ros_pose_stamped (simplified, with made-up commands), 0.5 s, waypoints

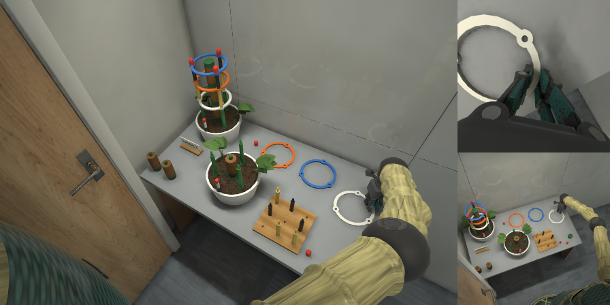R 910 -488 19, 0 0 -100, 54 -84 -1, 16. Base. Camera 206 -347 1051, 52 38 -77, 49 -87 -10
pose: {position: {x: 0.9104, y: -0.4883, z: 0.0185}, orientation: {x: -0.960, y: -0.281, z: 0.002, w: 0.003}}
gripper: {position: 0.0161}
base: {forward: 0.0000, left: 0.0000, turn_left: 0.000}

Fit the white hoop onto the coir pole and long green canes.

pose: {position: {x: 0.9096, y: -0.4860, z: 0.0731}, orientation: {x: -0.961, y: -0.278, z: 0.001, w: 0.002}}
gripper: {position: 0.0000}
